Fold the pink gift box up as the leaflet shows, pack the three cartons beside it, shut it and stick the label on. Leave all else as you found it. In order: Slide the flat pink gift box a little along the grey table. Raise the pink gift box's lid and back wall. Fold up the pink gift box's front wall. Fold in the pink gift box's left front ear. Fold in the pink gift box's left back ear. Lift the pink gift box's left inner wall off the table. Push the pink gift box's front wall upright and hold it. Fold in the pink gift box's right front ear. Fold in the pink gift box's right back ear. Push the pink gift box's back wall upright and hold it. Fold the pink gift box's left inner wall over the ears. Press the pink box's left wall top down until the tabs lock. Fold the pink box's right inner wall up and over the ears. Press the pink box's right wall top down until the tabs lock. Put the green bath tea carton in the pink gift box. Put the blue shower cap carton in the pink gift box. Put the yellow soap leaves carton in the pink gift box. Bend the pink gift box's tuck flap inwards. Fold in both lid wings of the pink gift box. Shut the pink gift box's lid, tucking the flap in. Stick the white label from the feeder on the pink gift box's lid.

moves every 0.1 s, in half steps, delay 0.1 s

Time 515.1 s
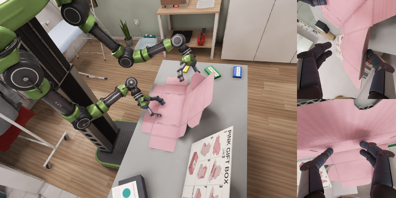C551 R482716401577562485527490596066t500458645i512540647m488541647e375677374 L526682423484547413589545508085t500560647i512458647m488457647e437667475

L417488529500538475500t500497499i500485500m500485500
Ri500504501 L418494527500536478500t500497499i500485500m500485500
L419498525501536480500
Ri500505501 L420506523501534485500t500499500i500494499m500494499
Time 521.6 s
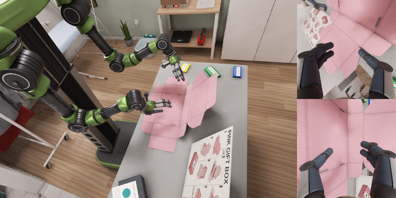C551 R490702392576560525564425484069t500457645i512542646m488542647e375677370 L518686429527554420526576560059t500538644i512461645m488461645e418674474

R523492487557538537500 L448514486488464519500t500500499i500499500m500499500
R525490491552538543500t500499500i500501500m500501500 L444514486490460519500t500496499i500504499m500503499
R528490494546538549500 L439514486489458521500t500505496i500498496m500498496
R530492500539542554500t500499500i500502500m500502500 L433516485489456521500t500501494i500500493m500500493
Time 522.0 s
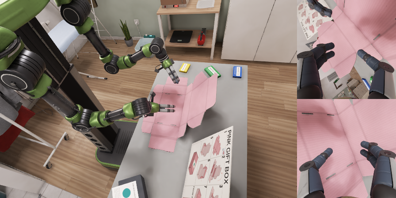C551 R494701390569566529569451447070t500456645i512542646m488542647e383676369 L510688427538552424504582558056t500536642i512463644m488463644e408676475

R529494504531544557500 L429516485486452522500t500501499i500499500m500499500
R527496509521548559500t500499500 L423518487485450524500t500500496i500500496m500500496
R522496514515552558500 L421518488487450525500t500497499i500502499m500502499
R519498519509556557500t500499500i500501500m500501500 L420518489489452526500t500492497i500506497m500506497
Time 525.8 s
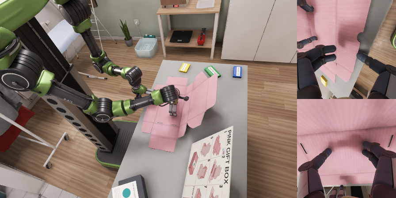C551 R504717400501600500472500404076t500453645i512547646m488547646e413666374 L469717420554583484420556522045t500531630i512469631m488469631e390677481

Ri500499502 L516492495499500497500
L514486496497500496500
L513478498497500494500t500496500
L513472498495500493500
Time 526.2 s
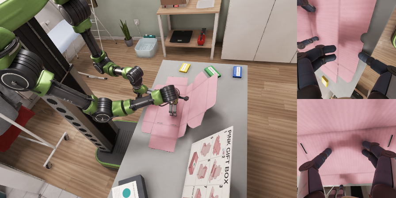C551 R504717400501600499472500404076t500453646i512546647m488546647e414666374 L470716420554583484420556522050t500536630i512469631m488469631e391677480

Rt500498500 L514468496494500490500t500493499
L516466495494500490500t500491498
Rt500497500 L519466494495500488500t500490498
L523468491494500490500t500489497
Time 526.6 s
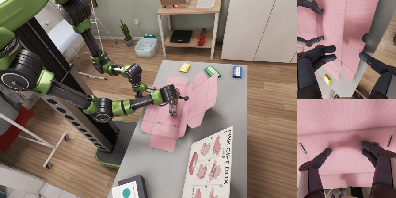C551 R504717400501600499472499404076t500453646i512546647m488546647e414666374 L471711420557580482422559521051t500537631i512469631m488469631e390677480

L522472493496500491500t500494498
L519474494497498494500t500501500
Ri500500501 L513480498498498495500t500504501
Ri500501500 L503490499
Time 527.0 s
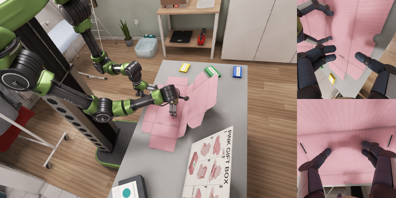C551 R504717400501600499472499404076t500453646i512546647m488546647e414666375 L475706419561577480426564519042t500528628i512469631m488469631e391677480

L482500504499500497500
L463508510496502498500
L455522513
Rm500500501 L458536512
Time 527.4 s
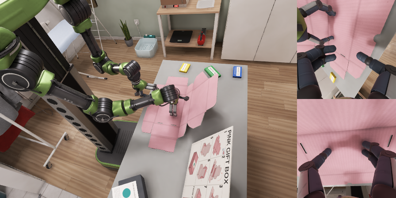C551 R504717400500600499472499404076t500453645i512546647m488546647e414666374 L473705419562575480427566518045t500531629i512469631m488469631e389677481

R494526499 L473550508
L489554503499500497500
L497540501
hold
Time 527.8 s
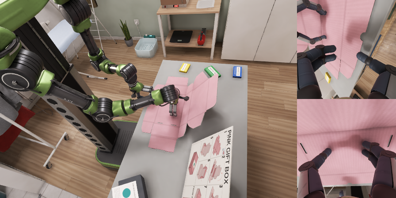C551 R504717400500600499472500404076t500453645i512546647m488546646e414666374 L467712421563575478427566518045t500531629i512469631m488469631e384676487

hold
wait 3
Rt500497500 L503500499
L505502498
hold
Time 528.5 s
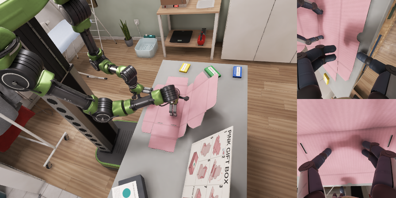C551 R504717400500600499472500404076t500453645i512546647m488546646e414666374 L467715421563574478428567517045t500531629i512469631m488469631e383676488

hold
hold
hold
L504500500506500514500
L509502500510500528500
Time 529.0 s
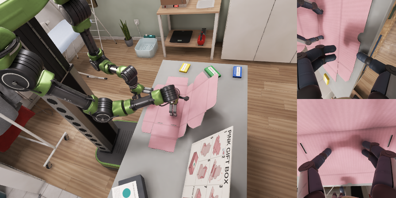C551 R504717400500600499472499404076t500453645i512546647m488546646e414666374 L468715421563574478428567517045t500531629i512469631m488469631e383676487

L513508498509500530500
L513516498
L513516498503500508500
L515508497
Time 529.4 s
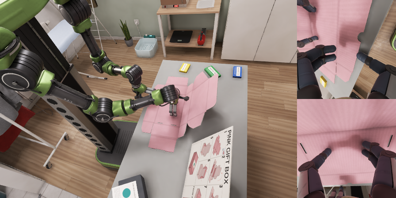C551 R504717400500600499472500404076t500453645i512546646m488546646e414666374 L469716421553583482419556520045t500531629i512469631m488469631e389677481

Rm500501501 L519502494
L522500493
hold
Rt500497501
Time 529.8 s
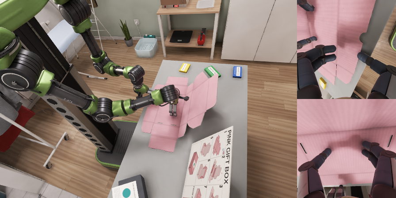C551 R504717400501600499472500404077t500453645i512546646m488546646e414666374 L471717421551584482418554521048t500534629i512469631m488469631e391677480

Lt500495501
Lt500494501
Lt500493501
Rt500497500 L514506496t500492501
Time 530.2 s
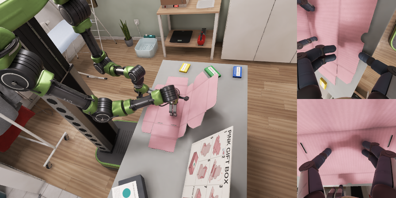C551 R504717400501600500472500404077t500453646i512546647m488546646e414666374 L471717420550585482418553521049t500536630i512469631m488469631e392677479

L514502496t500492500
L514496496497500494500t500491500
Ri500501501m500501502 L516486495495500493500t500491499
L516478495494500490500t500489499
L516470495492498489500t500488498
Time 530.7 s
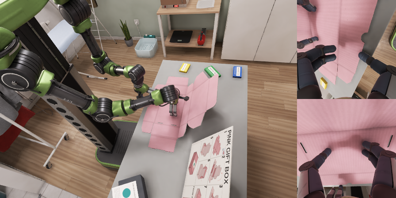C551 R504717400501600500472500404078t500452646i512547647m488547646e414666374 L471715421551584481419554521050t500536631i512469631m488469631e392677479

Rt500498500m500500501 L515468492492498489500t500488497
Rt500503500i500497500m500496500 L520466492492498489500t500487497
Rt500508500i500493500m500493500 L523466490492498489500t500486496
R491526500503500504500t500510500i500491500m500491500 L528468490492498489500t500486496
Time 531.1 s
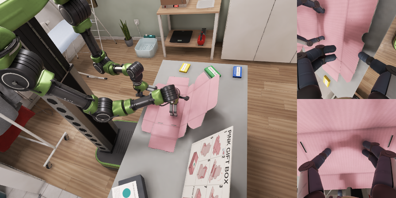C551 R505717400501600499473500404078t500452646i512547647m488547646e414666374 L472710421555581479421558519049t500535631i512469631m488469631e391677480

R489526499i500492500m500492500 L529470488494498490500t500486496
Rt500507500i500493500m500494500 L523480491497498492500t500497499
Rt500505500i500495500m500495500 L509486496t500506501
Rt500504500i500496500m500497500 Lt500509502
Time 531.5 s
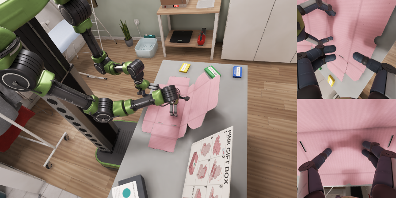C551 R505717400500600500473500404076t500453645i512547646m488546646e414666374 L477706419559578477424562516036t500522627i512469631m488469631e392677479

Rt500503500i500497501m500498501
Rt500502500i500498501
Rm500498501
Rt500501501m500499501
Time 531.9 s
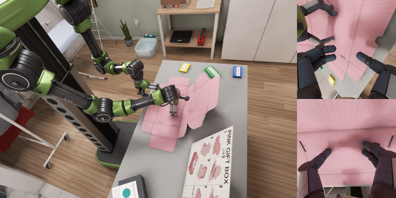C551 R505717400501600500473500404076t500453645i512547646m488547646e414666374 L477705419560577477424563516045t500531629i512469631m488469631e392677479

hold
Ri500498501
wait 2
Rt500500501 L497500501
Rt500500501
Rt500499500
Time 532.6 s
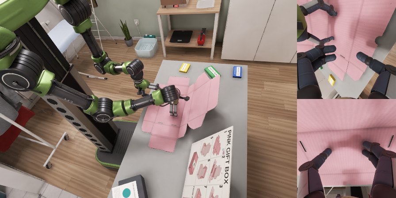C551 R505717400501600500473500404076t500453646i512547646m488546646e414666374 L477705419560577477424563516045t500531629i512469631m488469631e392677479

hold
Ri500499501
hold
L496502500
L477516501503502504500
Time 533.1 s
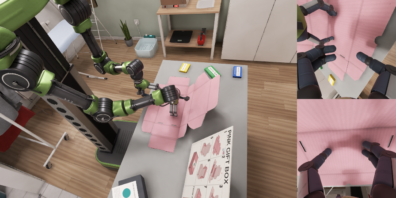C551 R505717400501600500473500404076t500453645i512547646m488546646e414666374 L477705419560577477424563516045t500531629i512469631m488469631e392677479

L459532501505504507500
L452544502509506509500
L459548501511504508500
L475548500511504508500
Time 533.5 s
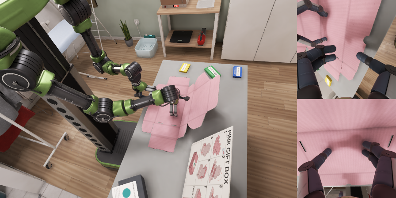C551 R505717400501600499473500404076t500453645i512547646m488546646e414666374 L470710419556580479423560520045t500531629i512469631m488469631e390677481

L492542498511502508500
L507526495
L514512494504500502500
L519504494
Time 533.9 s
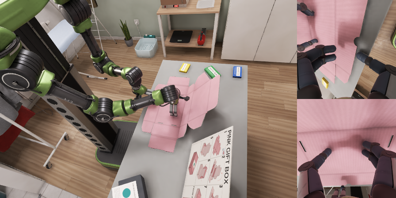C551 R505717400501600500473500404076t500453645i512547646m488546646e414666374 L469717419553583483421556524045t500531629i512469631m488469631e390677481

L519498494499500497500
L516492495
L512486495497500496500
L511478497497500494500
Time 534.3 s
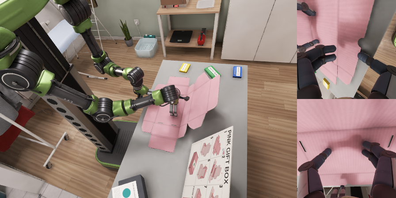C551 R505717400501600499473500404076t500453645i512547646m488546646e414666374 L471716418553583483421556524048t500534630i512469631m488469631e392677479

L511474497495500493500t500496500
L514470496496500491500
L516468495496500491500t500493499
L519468494494500490500t500492499
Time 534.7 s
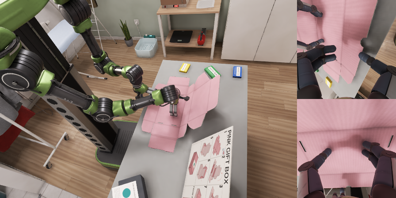C551 R505717400501600499473500404076t500453645i512547646m488546646e414666374 L472712418556581481423559523050t500537631i512469631m488469631e392677479

L522468493494498490500t500490498
L525470491494498490500t500489498
L528472490494498490500t500488498
L525482491496500491500t500487498
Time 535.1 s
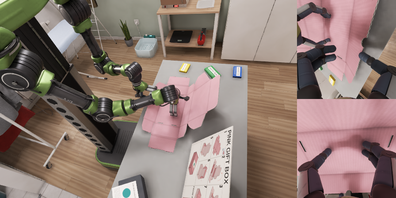C551 R505717400501600499473500404076t500453645i512547646m488546646e414666374 L474707417559578479425562522050t500536630i512469631m488469631e392677479

L519492494t500488498
hold
Lt500495500
Lt500498501
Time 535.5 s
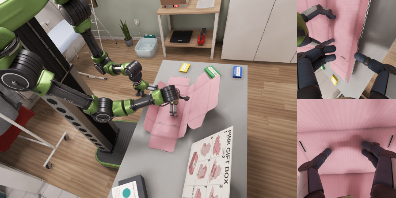C551 R505717400501600499473500404076t500453645i512547646m488546646e414666374 L476705417561577478426564521039t500525627i512469631m488469631e393677478

Lt500501502
Lt500502503
Lt500504503
L495510502t500505503
L470520509497500496500t500506503
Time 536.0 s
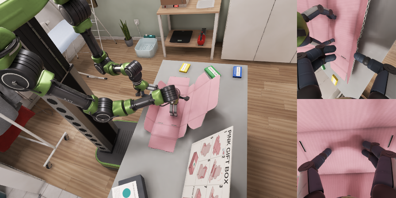C551 R505717400501600499473500404076t500453645i512547646m488546646e414666374 L476704417561576478426564521039t500525628i512469631m488469631e393677478

L455538513496500491500t500505503
L457558513495502484500t500503502
L468558510496502482500
L483540507t500500499
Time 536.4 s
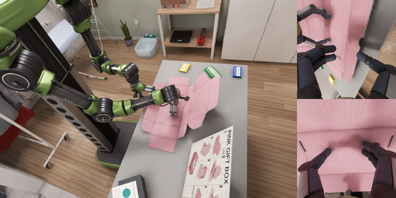C551 R505717400501600499473500404076t500453645i512547646m488546646e414666374 L470710418564573477429568520046t500532631i512469631m488469631e386677485

hold
L500502500498500499500
hold
hold
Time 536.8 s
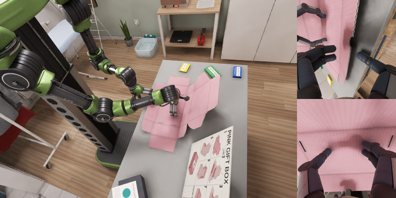C551 R505717400501600499473500404077t500453645i512547646m488546646e414666374 L468714419568570476433572520046t500532630i512469631m488469631e382676489

L528496499499492502500
L555490499497484505500
L570472500493476510500
L569456507488470514500
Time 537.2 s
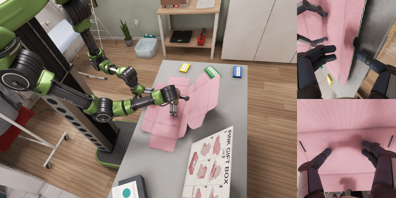C551 R505717400501600499473500404076t500453645i512547646m488546646e414666374 L472714419568570477432571516046t500532630i512469631m488469631e384677486

L570448509481466515500
L574452514475462514500t500498499
L581468518470460514500t500496499
L586484520468458510500t500494498
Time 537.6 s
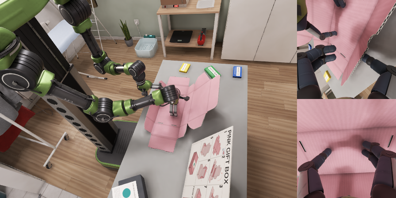C551 R505717400501600499473500404076t500453645i512547646m488546646e414666374 L483707421565574483425566496050t500536631i512469631m488469631e393677478

L586506525465456506500t500493498
L579520526464454504500t500492498
L554522522468458506500
L526512516475466509500
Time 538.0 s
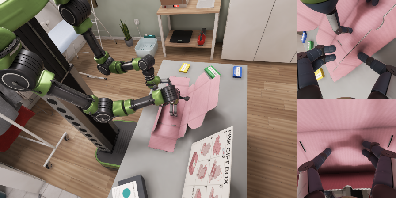C551 R505717400501600499473500404076t500453645i512547646m488546646e414666374 L497706424565574485426558465046t500532629i512469631m488469631e399677475

L487484516482470518500t500497500
L459454522484472526500
L444430525485468528500t500499501
L441424526486466527500t500501501
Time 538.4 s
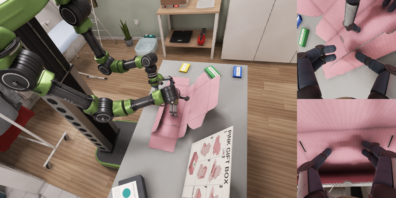C551 R505717400501600499473500404077t500453645i512547646m488546646e414666374 L498705428561578487430545444042t500528628i512469631m488469631e399677475

L458444516491474518500t500502501
Lt500503501
L492492503
Lt500502500
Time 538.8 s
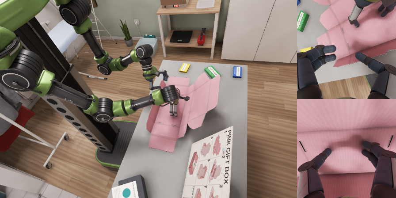C551 R505717400501600499473500404077t500453645i512547646m488546646e414666374 L490695431553584491435533431043t500529629i512469631m488469631e398677476

hold
Lt500501500
R491516500
R494498499502500501500
R496478498
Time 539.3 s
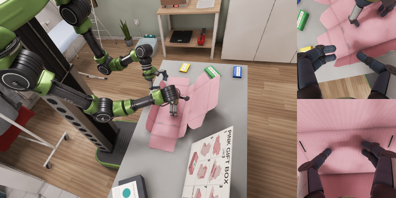C551 R505717400501600499473500404076t500453645i512547646m488546646e414666374 L490695431553584491435533431045t500531629i512469631m488469631e398677476

R498454499503498499500t500501500
R499434497t500501500 L500496504500510491500t500502500i500498500m500498500
R497428492502500496500 L502494514500528478500
R498440487500502496500t500502500i500499500m500498500 L506492523502544467500t500503502i500497502m500497502
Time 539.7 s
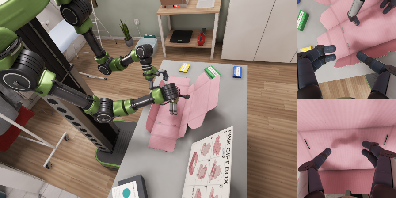C551 R505711400501600500473500404076t500453645i512546647m488546647e414666374 L490695431553584490435533432045t500532630i512469631m488469631e398677476

R498458486500502496500t500506500i500496500m500495500 L509492530504554462500
R497478485t500502500i500499500m500499500 L511492531505556460500t500503503i500498503m500498503
R497490485502502496500i500499500 L511492531510554460500
R496494482m500501500 L510492532512554459500t500502503i500498503m500498503
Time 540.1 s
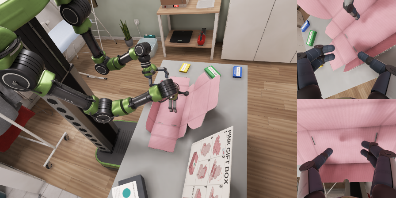C551 R504703398503600500473501404070t500457645i512544647m488543647e414666373 L492693435564572475427548452052t500535632i512466633m488466633e392677478

R493498483502502496500 L508492531516554461500
R491500482501502498500i500499500 L506494532518554462500t500502503i500498503m500498503
R490502484503504499500 L505498534520554463500
R490500484t500501500m500499500 L502500535521554464500t500502503i500498503m500498503
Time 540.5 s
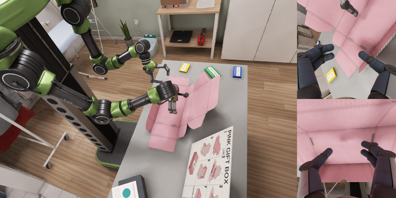C551 R504703395505600501471503404071t500456645i512544647m488544647e412667372 L494691440569559458429568480056t500537635i512464636m488464636e388677478

R490500485504504502500 L501500537525556466500i500499502
R488500485504502502500t500502500m500498500 L497500537526556468500t500502503i500498503m500498503
R485502485504502502500t500506500i500496500m500496500 L494502537527558471500
R482502486504502502500t500502500i500499500m500499500 L488506536527560474500t500502503i500498503m500498503
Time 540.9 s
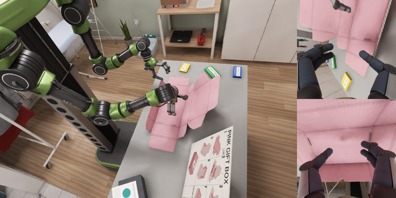C551 R503703392504600503470504405070t500456645i512543647m488543647e411668371 L495691446565552445441581507060t500539637i512462638m488462638e387677478

R481502488504502502500t500499500i500499500 L480512537526560475500m500499502
R479502489t500498500i500499500m500499500 L472518537525562479500t500502503i500498503m500498503
R478502491501500503500t500499500m500499500 L463526532520564483500
R475506491498500504500t500503500m500498500 L461538522512566486500t500503504i500498504m500498504
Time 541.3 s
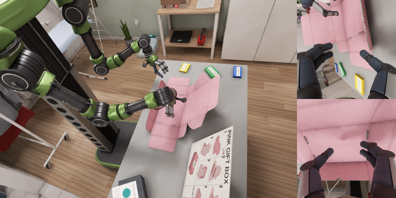C551 R500703390503600505468506405067t500458645i512542647m488541647e408669370 L492693453549553431465585540065t500542641i512459642m488459642e389677477

R474510493495498504500t500507500i500496500m500496500 L462550503500568491500
R473522495493498505500t500502500i500498500m500498500 L472556485492564494500t500502503i500498503m500498503
R476534499493498505500t500499500m500500499 L481556472485560494500t500501502
R482534500494498503500m500501500 L489544469487546495500
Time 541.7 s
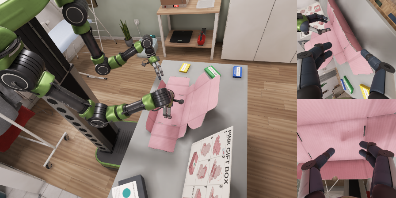C551 R496705389501600503469503405060t500462645i512539647m488539647e406670370 L485701454523553418490585552071t500545644i512457646m488457646e391677477

R487524500 L494526481490526497500
hold
L496500498
R498498499 L496498498500500500500
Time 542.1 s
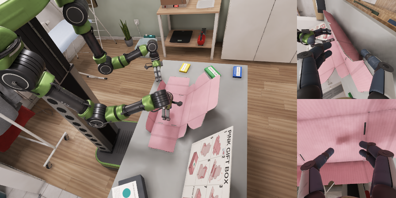C551 R494710389499600500470500405063t500460645i512539647m488540647e404671370 L484707450507547412501588547073t500545646i512456646m488456646e395677478

hold
hold
hold
hold
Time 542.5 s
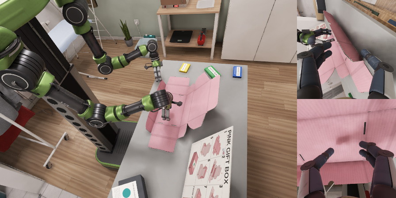C551 R494710389499600500470500405063t500459645i512539647m488540647e404671370 L484707450507547412501588547073t500545646i512456646m488456646e395677478

R500498500
hold
hold
R498500499
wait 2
R496526500
R495552502
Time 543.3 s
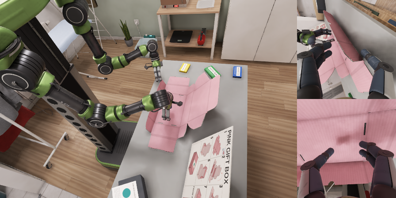C551 R494710389499600500470500405063t500459645i512539647m488540647e404671370 L484707450507547412501588547073t500545646i512456646m488456646e395677478

R495562502
R496552503499500497500 L502498496500502500500
R497530501 L521488482498510495500
L544480464498516490500
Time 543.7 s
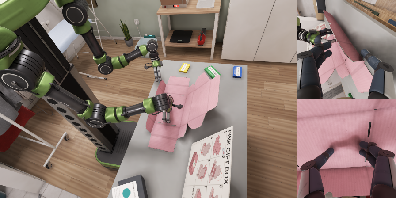C551 R494717389499600500470500405063t500459645i512540646m488540647e403671370 L484707450507547412501588547073t500545646i512456646m488456646e395677478

L564472448502522488500
R496526498503500504500 L566472440504526488500
L553470429504528493500
Rt500498501m500498501 L533472420502528496500
